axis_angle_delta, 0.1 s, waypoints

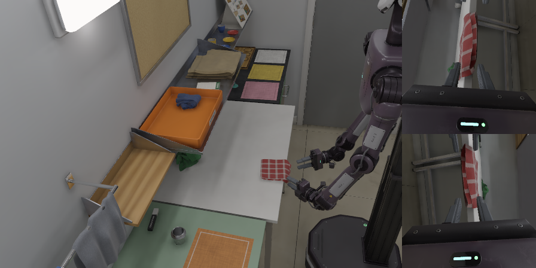R 356 -67 2, 90 40 -16, 18 0 98, 31. L 395 68 -4, 75 -65 -14, -18 1 -98, 34. Base. Camera 368 1442 1324, 27 -76 -59, -96 -27 -8

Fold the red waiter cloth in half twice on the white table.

right position: -0.1 0.0 0.0; rotation: 0.73 0.68 0.09 0.2
left position: 0.1 0.1 0.5; rotation: 0.66 0.35 -0.67 0.4; gripper: 0.0
base: 0.1 0.0 0.0
